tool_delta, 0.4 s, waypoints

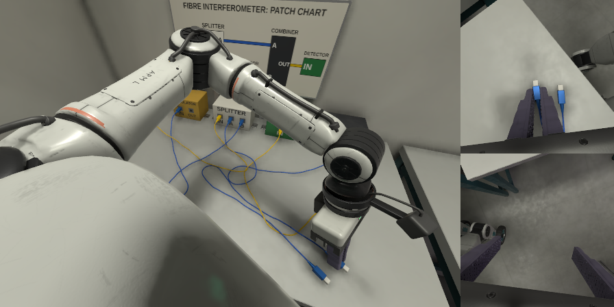R 534 221 -315, 0 100 0, 71 0 -71, 128. L 222 428 120, 21 95 -23, -74 0 -67, 11. Base. Head 45 45. Camera 454, 0 71 71, 100 0 0

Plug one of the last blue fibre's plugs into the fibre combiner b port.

R500500500 L482457458512500461489 B500500500
